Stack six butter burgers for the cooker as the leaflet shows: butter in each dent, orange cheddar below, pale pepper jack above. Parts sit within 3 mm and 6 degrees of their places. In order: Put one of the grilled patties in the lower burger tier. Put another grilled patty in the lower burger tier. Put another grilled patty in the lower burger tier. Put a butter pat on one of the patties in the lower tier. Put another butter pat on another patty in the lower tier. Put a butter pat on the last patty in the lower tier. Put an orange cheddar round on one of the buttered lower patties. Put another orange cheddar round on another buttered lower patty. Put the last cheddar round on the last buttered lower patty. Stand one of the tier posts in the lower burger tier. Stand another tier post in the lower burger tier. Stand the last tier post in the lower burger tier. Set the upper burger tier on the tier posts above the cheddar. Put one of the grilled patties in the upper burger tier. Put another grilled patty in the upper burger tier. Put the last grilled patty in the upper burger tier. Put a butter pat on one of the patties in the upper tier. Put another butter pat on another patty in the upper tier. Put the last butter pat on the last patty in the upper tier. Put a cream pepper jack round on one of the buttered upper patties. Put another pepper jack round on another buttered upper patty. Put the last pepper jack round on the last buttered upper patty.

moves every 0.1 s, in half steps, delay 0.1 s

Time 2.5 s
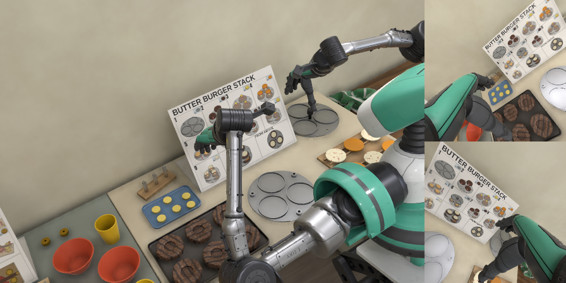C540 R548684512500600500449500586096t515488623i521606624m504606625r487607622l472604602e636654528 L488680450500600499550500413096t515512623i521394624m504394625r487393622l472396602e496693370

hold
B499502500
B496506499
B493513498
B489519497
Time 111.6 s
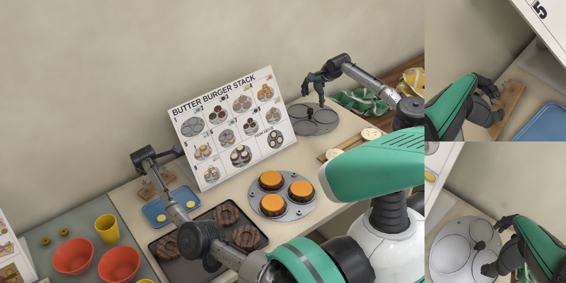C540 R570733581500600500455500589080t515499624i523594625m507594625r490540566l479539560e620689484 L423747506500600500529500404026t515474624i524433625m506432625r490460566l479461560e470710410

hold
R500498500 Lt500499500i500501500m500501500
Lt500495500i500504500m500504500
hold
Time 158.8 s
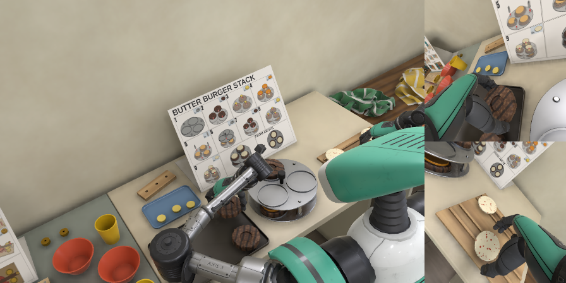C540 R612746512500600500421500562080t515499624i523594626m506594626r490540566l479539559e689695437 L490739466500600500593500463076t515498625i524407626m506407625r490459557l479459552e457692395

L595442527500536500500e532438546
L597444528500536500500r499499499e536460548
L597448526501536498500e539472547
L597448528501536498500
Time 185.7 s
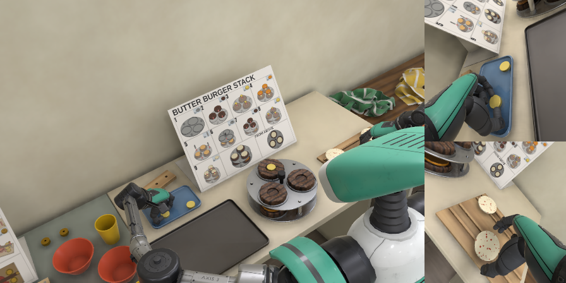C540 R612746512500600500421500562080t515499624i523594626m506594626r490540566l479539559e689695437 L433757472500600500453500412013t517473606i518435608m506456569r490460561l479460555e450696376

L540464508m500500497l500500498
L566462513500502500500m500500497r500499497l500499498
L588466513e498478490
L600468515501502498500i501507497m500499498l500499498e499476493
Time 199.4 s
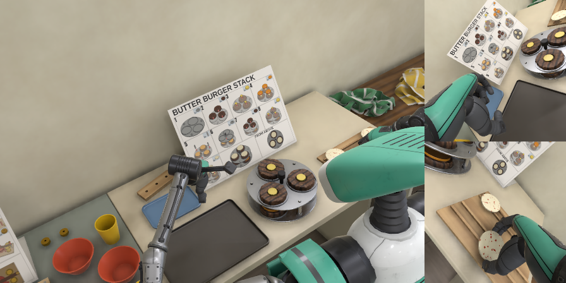C540 R611749512500600500421500562064t515507624i523586626m506586625r490541561l478540555e689695438 L472710450500600500495500400023t517479606i516427608m506456574r490460566l479460559e451684347

R449468498500496500500
R420468499501492498500
R401472497501492498500
R389476494500492500500
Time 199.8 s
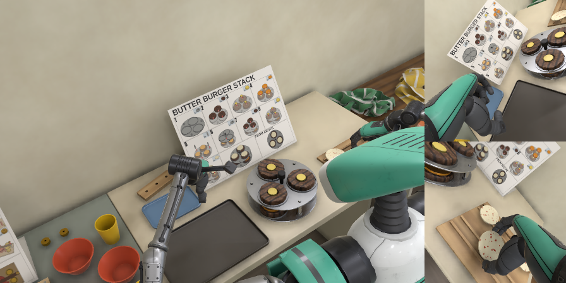C540 R595742512501600501418500558064t515507624i523586626m506586625r490541561l478540555e683693448 L472710450500600500495500400023t517479606i516427608m506456574r490460566l479460559e451683347

R388478492499490502500
R391478486500490500500e441480573
R390478482500492500500
R391476480502492501500
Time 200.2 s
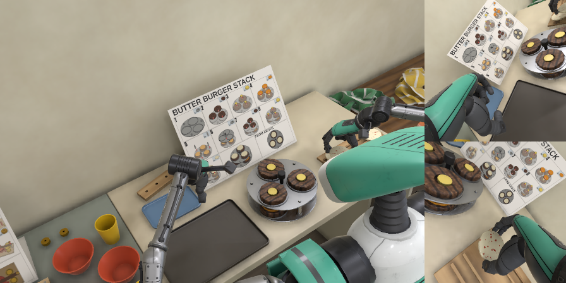C540 R575739509501600500415501553064t515507624i523586626m506586625r490541561l478540555e671689464 L472710450500600500495500400023t517479606i516427608m506456574r490460566l479460559e451683347

R391478475501490503500
R391476475501490503500e421480553
R392478473500492500500e414474548
R394478474500492500500e408474541
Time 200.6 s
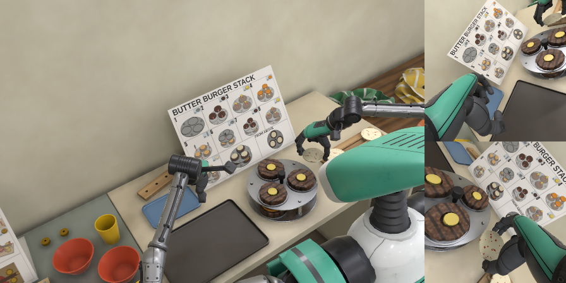C540 R552734504501600500412500547064t515507624i523586626m506586625r490541561l478540555e654685476 L472710450500600500495500400023t517479606i516427608m506456574r490460566l479460559e450684347

R394476474501492503500
R396484473501492503500
R404492474500492500500
R431508484500494500500
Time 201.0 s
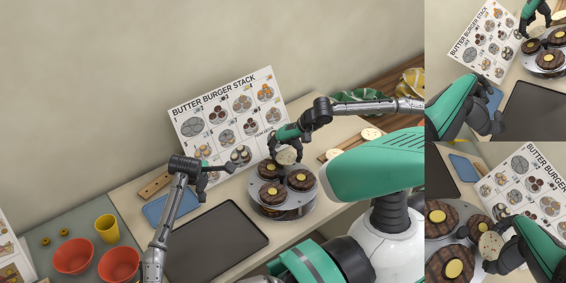C540 R529730499501600500409501542064t515507624i523586626m506586625r490541561l478540555e634682482 L472710450500600500495500400023t517479606i516427608m506456574r490460566l479460559e451683347

R463520491501496503500
R488516497501498503500
hold
hold
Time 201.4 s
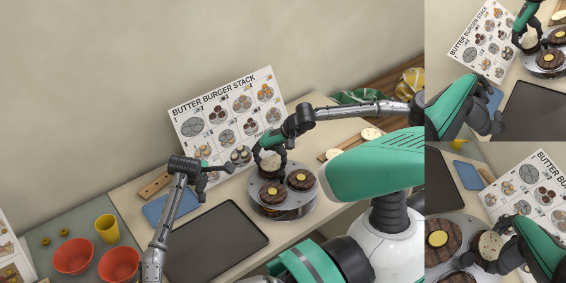C540 R522733497500600500408500539064t515507624i523586626m506586625r490541561l478540555e630683483 L472710450500600500495500400023t517479606i516427608m506456574r490460566l479460559e451683347

R500500500t499504500
R500502500t499503500i500499500
R500504500t500501500m500499500
R498506499t501499500i500501500m500501500
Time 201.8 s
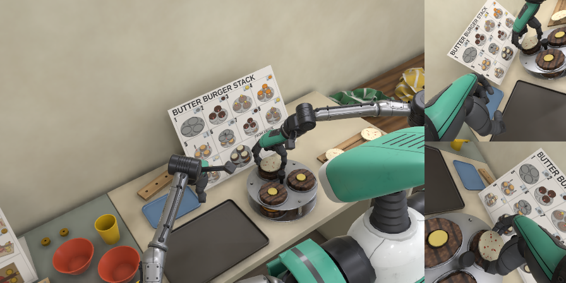C540 R522733497500600500408500539064t515507624i523586626m506586625r490541561l478540555e630683483 L472710450500600500495500400023t517479606i516427608m506456574r490460566l479460559e451683347

R498504499t501499500i500502500m500502500
Rt500498500i500503500m500502500
Rt500497500i500503500m500503500
R500496500t500494500i500505500m500505500r500500501l500500501
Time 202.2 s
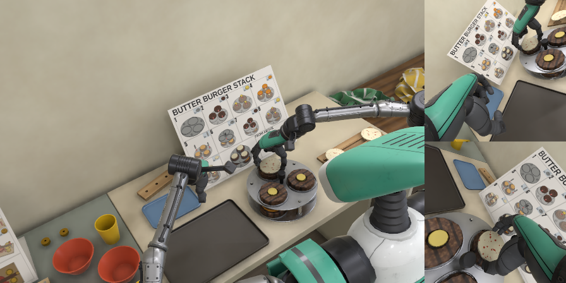C540 R522734497500600500408500539069t515505624i524589626m506589625r490541561l478540555e629684483 L472710450500600500495500400023t517479606i516427608m506456574r490460566l479460559e451683347

R500488500t500494500i500505500m500506500r500500502l500500502
R504478502e501486498
R515474511500502500500r500500502l500500502e512486497
R530476521500504500500r500500502e524490495
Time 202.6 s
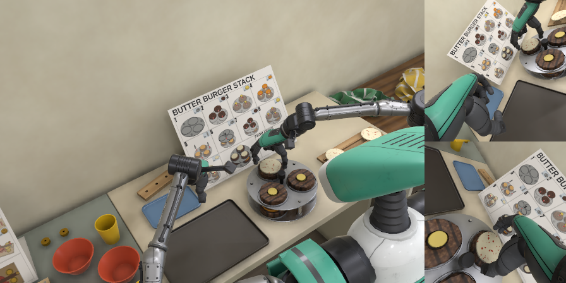C540 R522731497500600500408500539080t515500624i524594626m506594625r490541563l478540557e630682483 L472710450500600500495500400023t517479606i516427608m506456574r490460566l479460559e450684347

R555492539500508500500r500500502
R579512549500512500500r500500502l501500501
R594524549500512500500
R599524542500512500500r500499501
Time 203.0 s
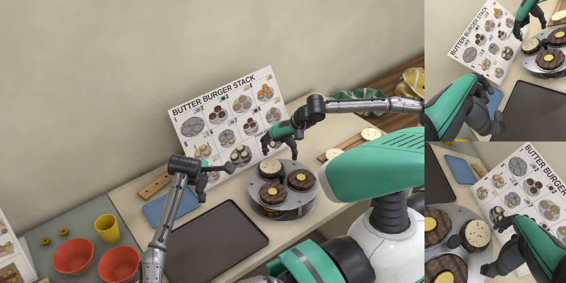C540 R535731506500600500411500546080t515499624i524594626m506594625r490541565l478540558e643684480 L472710450501600500495500400023t517479606i516427608m506456574r490460566l479460559e451684347

R602524535498512499500l500499501e581514469
R604524531499512497500e578512464
R605524529501514498500e574516460
R603524529500514500500e572516454
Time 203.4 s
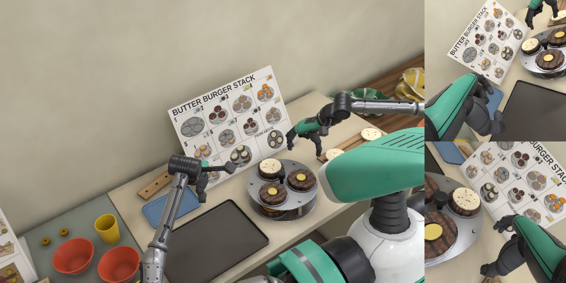C540 R557736513500600500415500553080t515499624i524594626m506594625r490540566l478539560e660688472 L472710450501600500495500400023t517479606i516427608m506456574r490460566l479460559e450684347

R601528528500512500500e563514453
R592530524500510500500
R565532517501508498500
R537530509499506497500
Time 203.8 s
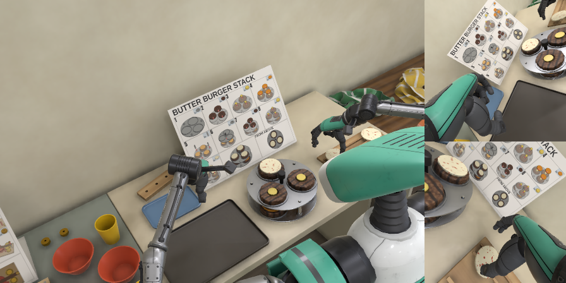C540 R577742519499600500420499560080t515499624i524594626m506594625r490540566l478539560e672691464 L472710450500600500495500400023t517479606i516427608m506456574r490460566l479460559e451683347

R516518504
R506506502
hold
hold
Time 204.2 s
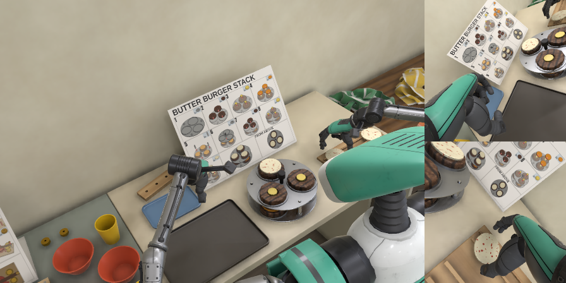C540 R580746520500600500421500562080t515499624i524594626m506594625r490540566l478539560e672691463 L472710450500600500495500400023t517479606i516427608m506456574r490460566l479460559e450684347

R499510497t500504500i500498500m500497500
R500520496t500506500i500496500m500495500
R500526496t500506500i500496500m500495500
R501522498t500506500i500496500m500495500
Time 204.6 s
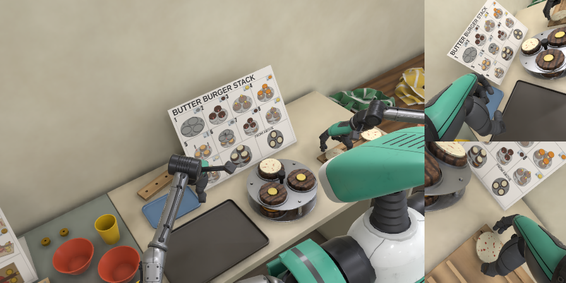C540 R580749519501600500421500562071t515504624i524590626m506590625r490540566l478539560e672692463 L472710450500600500495500400023t517479606i516427608m506456574r490460566l479460559e451684347

R500514500t500506500i500496500m500495500
Rt499505500i500496500m500495500
Rt499500500i500496500m500501500
Rt500504500i500499500m500499500
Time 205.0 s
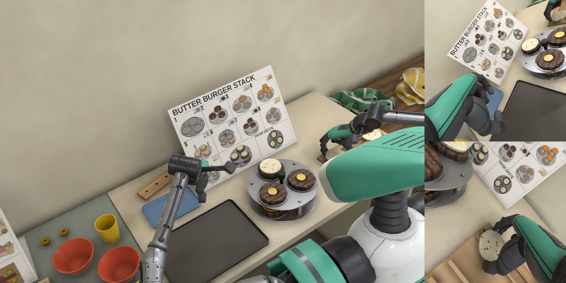C540 R580751519500600500421500562066t515507624i524587625m506587626r490540566l478539560e672692463 L472710450500600500495500400023t517479606i516427608m506456574r490460566l479460559e451683347

Rt501506500m500498499r500501498l501500498
Rr500500497
Ri500498500m500497500r500500497l501500497
Rr500500497
Rl500501498
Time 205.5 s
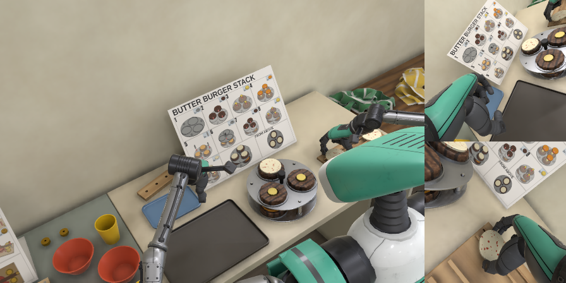C540 R580751520500600500421500562064t515508624i524587625m506587625r490540562l479539556e672692463 L472710450500600500495500400023t517479606i516427608m506456574r490460566l479460559e451684347

Rr500501498
R500498500
R500490500
R498480499
R489464491
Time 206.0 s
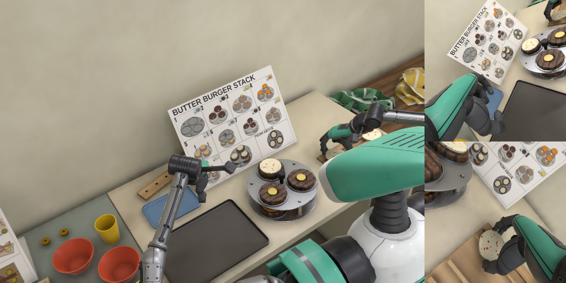C540 R580749520500600500421500562064t516508624i524587625m506587625r490541561l479540555e672692463 L472710450500600500495500400023t517479606i516427608m506456574r490460566l479460559e451684347

R474450478500498500500
R452446460
R432452445500496500500
R421460436e463480532
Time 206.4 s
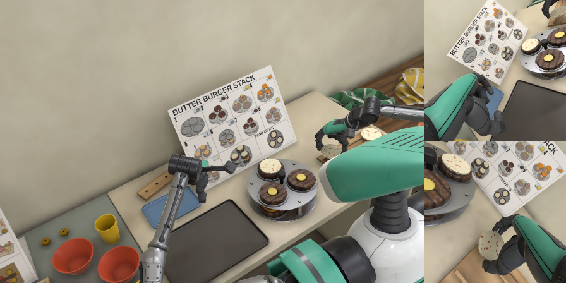C540 R569738510500600500420500560064t516508624i524587625m506587625r490541561l479540555e669690466 L472710450500600500495500400023t517479606i516427608m506456574r490460566l479460559e451683347

R417464434500498500500e455476535
R417466434500496500500e448476536
R415464433e439474537
R418466432499496502500e433472535
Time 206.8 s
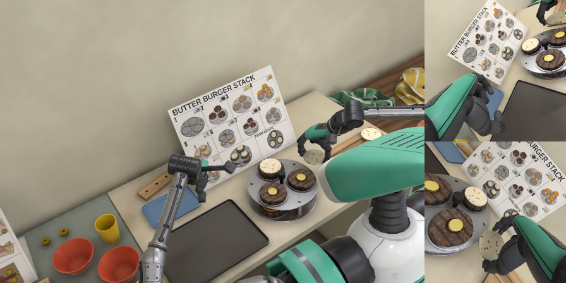C540 R551731496500600500419500559064t516508624i524587625m506587625r490541561l479540555e658685473 L472710450500600500495500400023t517479606i516427608m506456574r490460566l479460559e450684347

R419466431
R418466432500496500500
R417466434
R418468432499498502500
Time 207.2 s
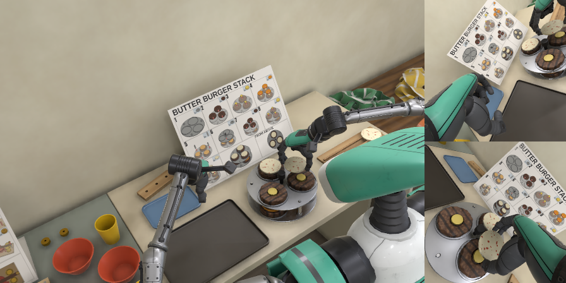C540 R536725483501600500418500557064t516508624i524587625m506587625r490541561l479540555e641679480 L472710450500600500495500400023t517479606i516427608m506456574r490460566l479460559e450684347

R420478433499496502500e412470513
R432512445
R448546458
R473558477499498502500
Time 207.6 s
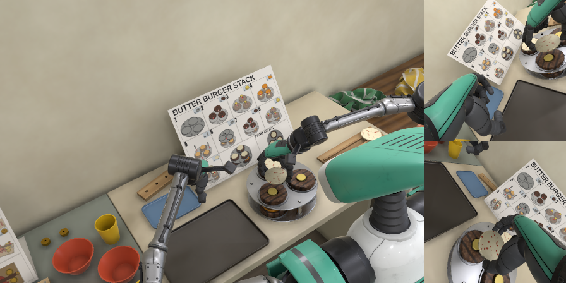C540 R522727471501600500417501555064t516508624i524587625m506587625r490541561l479540555e625676482 L472710450500600500495500400023t517479606i516427608m506456574r490460566l479460559e450684347

R491546490
R502526496
hold
R500500500
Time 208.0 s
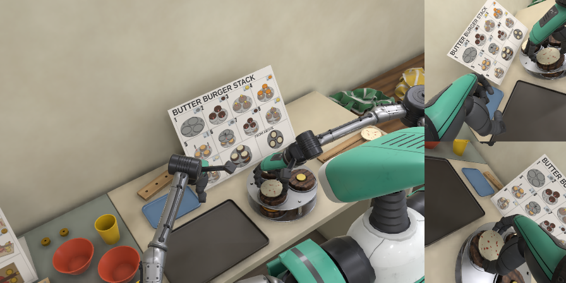C540 R520733470500600499416500555064t516508624i524587625m506587625r490541561l479540555e623679483 L472710450500600500495500400023t517479606i516427608m506456574r490460566l479460559e450684347

hold
R500500500501500498500t500503500m500498500
R502504501t500501500i500499500m500499500
R504508500500500500500t500499500i500501500m500501500
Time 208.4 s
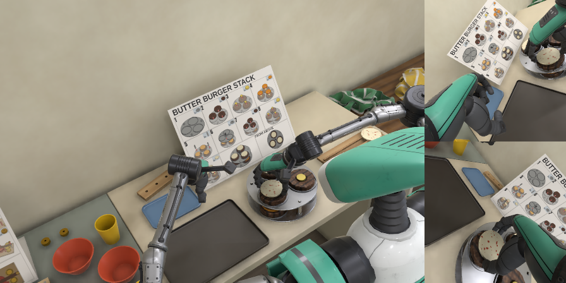C540 R520734470500600500416500555064t516508624i524587625m506587626r490541561l479540555e623679483 L472710450500600500495500400023t517479606i516427608m506456574r490460566l479460559e450684347

Rt500499500i500502500
Rt500498500i500503500m500502500
R500498500t500497500i500503500m500503500
R500496500t500493500i500505500m500506500r500500501l500500501
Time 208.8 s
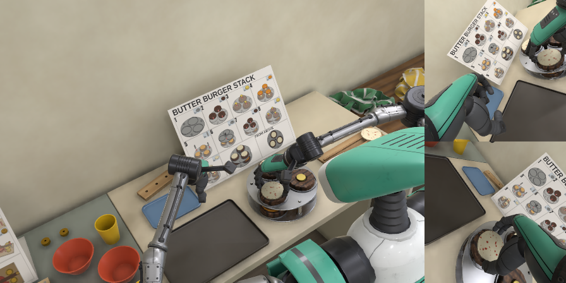C540 R521734470500600500416500555069t516506624i524590625m506589626r490541561l479540555e624680483 L472710450500600500495500400023t517479606i516427608m506456574r490460566l479460559e450684347

R500488500t500493500r500500502l500500502
R502476501l500499503
R508464508r500500502e515480496
R520462519r500500502
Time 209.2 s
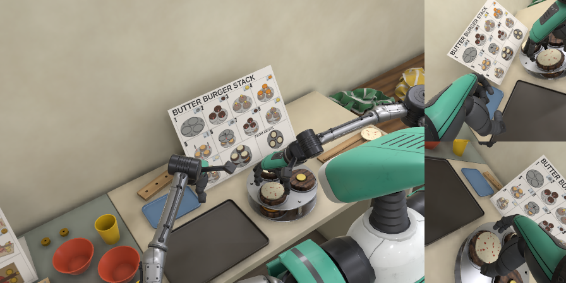C540 R521730471500600500416500555080t515499624i524594625m506594626r490541563l478539558e625678482 L472710450501600500495500400023t517479606i516427608m506456574r490460566l479460559e451684347

R542472544500502500500l500500501
R564492564r500500502
R576504576500502500500
R581512576500502500500r500499501l501500501
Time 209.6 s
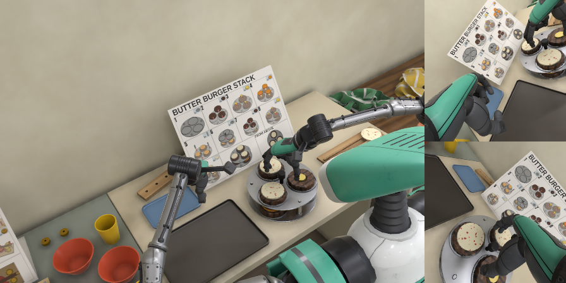C540 R533727483500600500417500556080t515499624i524594625m506594625r490541565l478539559e639679480 L472710450501600500495500400023t517479606i516427608m506456574r490460566l479460559e451683347

R584516573500502500500e583520474
R586516569e581518469
R587516567501502498500e575520467
R590516564e568520464
